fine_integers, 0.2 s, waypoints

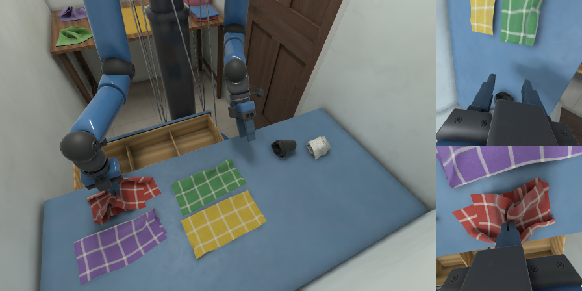R 457 -381 814, 0 0 -100, -3 -100 0, 2. L 459 90 859, 57 0 -82, -82 0 -57, 51. Base. Camera 861 -220 1444, -54 27 -79, 41 91 2
45676,-38107,81351,-31401,540,69,211,45904,9008,85918,-18776,18726,-5894,5086,0,0,0

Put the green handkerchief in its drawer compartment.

45690,-38111,82521,-31393,541,87,0,45895,9020,85912,-18777,18726,-5897,5086,10,8,0
